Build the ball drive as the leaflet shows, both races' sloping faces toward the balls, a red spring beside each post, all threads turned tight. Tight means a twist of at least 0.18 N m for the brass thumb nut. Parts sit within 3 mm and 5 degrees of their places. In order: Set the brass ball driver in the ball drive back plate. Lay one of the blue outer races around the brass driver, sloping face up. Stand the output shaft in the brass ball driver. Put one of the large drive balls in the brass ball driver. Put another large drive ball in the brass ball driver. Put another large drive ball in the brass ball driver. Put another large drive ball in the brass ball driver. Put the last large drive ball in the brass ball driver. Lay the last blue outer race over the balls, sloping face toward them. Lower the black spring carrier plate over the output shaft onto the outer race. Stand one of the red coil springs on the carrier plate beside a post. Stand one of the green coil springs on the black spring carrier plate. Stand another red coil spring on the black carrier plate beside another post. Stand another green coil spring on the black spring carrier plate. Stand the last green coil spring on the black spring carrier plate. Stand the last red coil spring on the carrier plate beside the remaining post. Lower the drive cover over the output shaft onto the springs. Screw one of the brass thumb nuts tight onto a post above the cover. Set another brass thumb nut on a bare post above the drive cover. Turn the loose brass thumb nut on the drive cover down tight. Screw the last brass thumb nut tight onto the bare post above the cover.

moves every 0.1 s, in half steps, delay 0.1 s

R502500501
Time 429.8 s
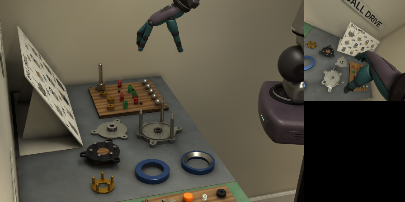C528 R511636586500600500400500506096t515488623i521606624m504606625r487607622l472604602e624561590

hold
Ri501500500r500489501l500498501
Ri502500500m501500500r500458494l502476507
Rm502500500r502436467l506446496
Rm502500500r503447447l507438468
Ri501500500r502475452l504460454
Rl502486464
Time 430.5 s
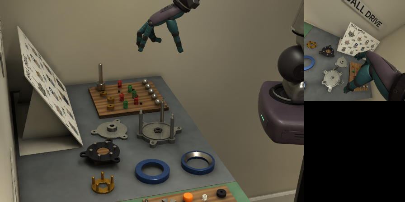C528 R511636586500600500400500506096t515488623i523606624m506606625r489544593l477552599e624561590

Rr500500493l501500485
Rr500500498l501500497
Rl501500498 B499495500
Rr500500499 B496482500
Rl500500498 B492467500
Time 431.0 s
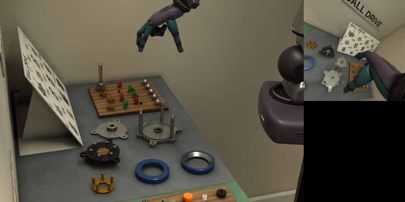C528 R511637587500600500400500506096t515488623i524605624m506606625r490540567l479538563e625561593

Rl500500498 B489458500
B489458500
B492468500
Rl500501499 B497485500
R497500492
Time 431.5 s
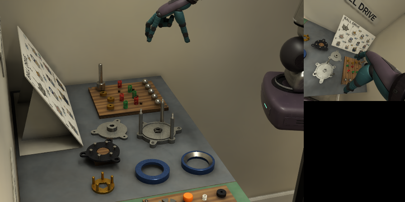C528 R517636607500600500400500506096t515488623i524605624m506606625r490540566l479538561e630561610

hold
hold
hold
hold
hold
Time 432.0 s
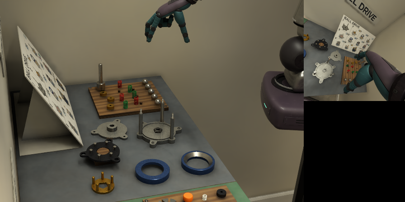C528 R517636606500600500400500506096t515488623i524605624m506606625r490540566l478539560e630561610

hold
hold
R491502482500496500500t500509501i500488501m500491500
R480504460500494500500t500512501i500485501m500488500
R467506433500490500500t500512501i500487500m500488500
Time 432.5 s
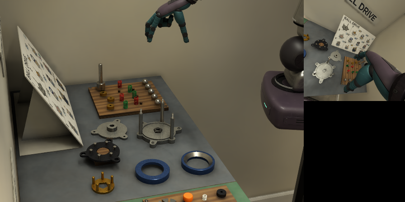C528 R516636605500600500400500505093t515492624i524599626m506602625r490540566l478539560e630561610

R458510412500486500500t500512500i500496500m500488500
R449510394500484500500t500506500i500495500m500495500
R444514383500482500500t500506500m500495500
R440514378499480502500i500498500m500499500
R440514374499480502500t500507500i500498500m500496500r500500497l501500498
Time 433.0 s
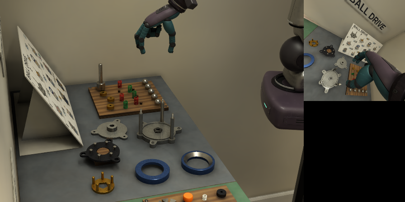C528 R507639586501600501400501495067t515506624i524587625m506589625r490540566l478539560e618561610

R440514374499480502500t500502500m500499500r500500499l501500500
R440514374497480501500t500506500i500496500m500497500r500501498l500500498
R440514374497480501500t500498500i501500500m500499500r500500501l500500501
R440512374499480502500i500501500r500500501
R440512374499480502500
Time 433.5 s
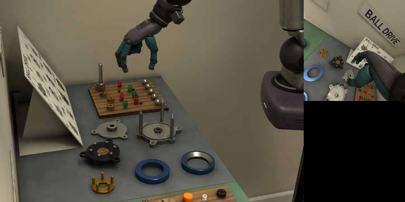C528 R494642561500600500402500481060t515510624i524585625m506586625r490540565l479539559e599564606

R440512374499480502500t500498500
R442514375500480500500
R441514376499480502500
R442514377499480502500
R444512383497482501500
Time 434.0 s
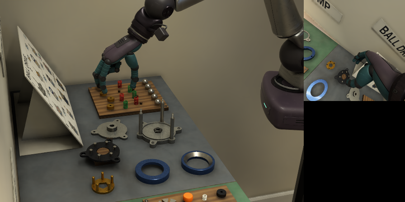C528 R481645535500600501405500468063t515508624i524586625m506586625r490540566l479539560e581573596

R453510401499484502500
R462508421499488502500
R478504452499492502500
hold
hold
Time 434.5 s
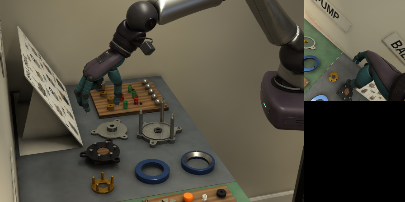C528 R472647517500600500409500459063t515508624i524586625m506586625r490540566l479539560e567585585

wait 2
R502498501
hold
R502500501
R504508502e496514498
R504520502e496524498
R504534502e498538499
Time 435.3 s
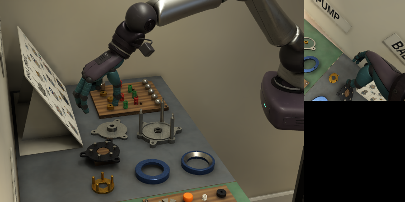C528 R472647517500600500409500459063t515508624i524586625m506586625r490540566l479539560e567586585

R503544504e496548498
R503556504e496556498
R503566504e496560498
R502564501e496562498
R502562501e496562498
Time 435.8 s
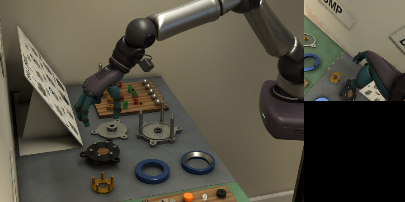C528 R472658517500600500409500459063t515508624i524586625m506586625r490540566l479539560e567595585

R504558502e496560498
R504554502e498560499
R503554504e499560497
R503554504e499560497
R503556504e499560497
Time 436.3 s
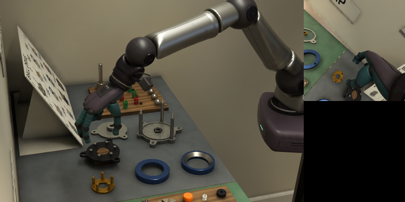C528 R472670517500600500409500459063t515508624i524586625m506586625r490540566l479539560e567606585

R502556501e496562498
R502556501e496562498
R502556501e496562498
R504558502e498560499
R504556502e498560499
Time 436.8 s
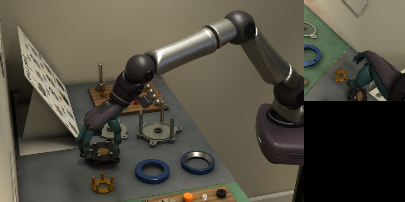C528 R472682517500600500409500459063t515508624i524586625m506586625r490540566l479539560e567618585

R504556502e498560499
R501556503e498560499
R501554503e499560497
R501552503e499560497
R504544502e499560497
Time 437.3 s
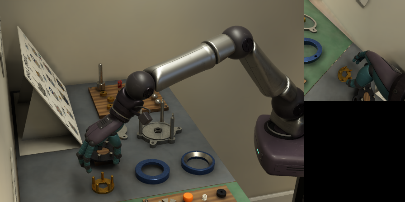C528 R472694517500600500409500459063t515508624i524586625m506586625r490540566l479539560e567630585

R504534502e498550499
R502520501e498534499
hold
hold
R504502502
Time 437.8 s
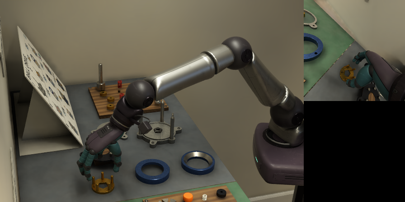C528 R472699517500600500409500459063t515508624i524586625m506586625r490540566l479539560e567638585

hold
hold
hold
R503512506500498500500
R506524510
R506534510
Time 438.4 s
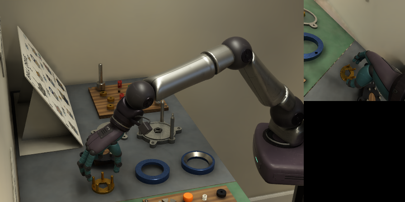C528 R473700517500600500409500458063t515508624i524586625m506586625r490540566l479539560e567638585

R505534507
R502528505
R503522504
hold
R502506501
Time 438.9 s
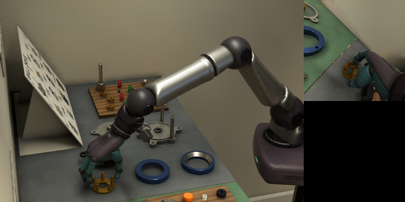C528 R473706518500600500409500458063t515508624i524586625m506586625r490540566l479539560e567638586

R502502501
hold
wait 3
R504498502
R505496503
hold
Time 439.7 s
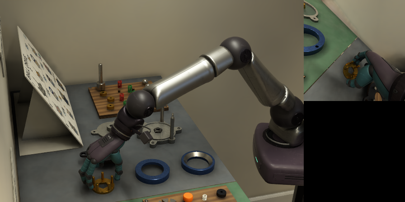C528 R473707518500600500409500458063t515508624i524586625m506586625r490540566l479539560e567638586

hold
hold
R501498503
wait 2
Rt500511500i500489500m500489500
Rt500504500i500498500m500498500l500500499
Rt500504500i500497500m500496500l501500500
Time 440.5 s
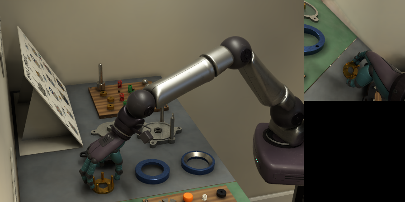C528 R473707518500600500409500458052t515513625i524580626m506580626r490540566l479539560e567638586

Ri500499500m500499500
Rt500505500i500495500m500495500r500500499l500500499
Rt501506499m500495499r500500497l500500497
Rt501507499i500496499
Rm500496499r500500497
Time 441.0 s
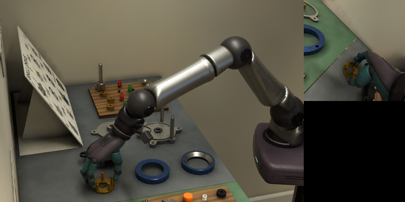C528 R473707518500600500409500458050t515514624i524579626m506579625r490540564l479539558e567638586

Ri500496500r500500497l501501498
Rt500506500l501501498
Ri500497500r500500497l500501498
hold
Rr500501498l500501498
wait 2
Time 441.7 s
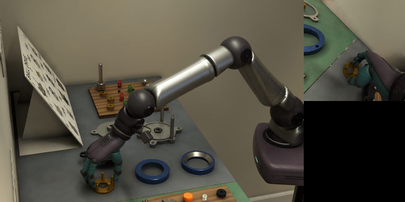C528 R473707518500600500409500458049t515514624i523578625m506578625r490541559l478541553e567638586

R502490501r500501499
R502484501
R504474502
R503464504
R505454507500498500500
R508444515
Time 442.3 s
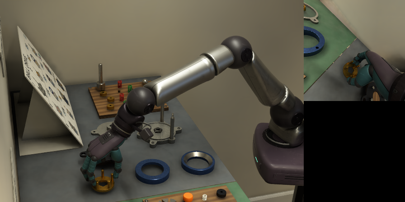C528 R473704518500600500409500458049t515514624i523578625m506578625r490541558l479541553e567638586

R521438533500494500500
R532436555500490500500
R549438584500484500500
R560442606500478500500
R568446619500476500500
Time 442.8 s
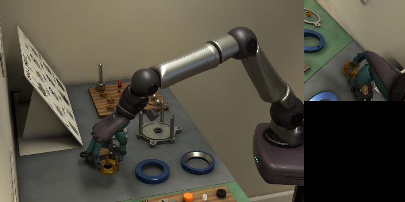C528 R478692528500600500412500452049t515514624i523578625m506578625r490541558l479541553e575629597

R572450626500474500500
R574450627500474500500
R574450627499474497500
R574450627499474497500
R574452627501474498500
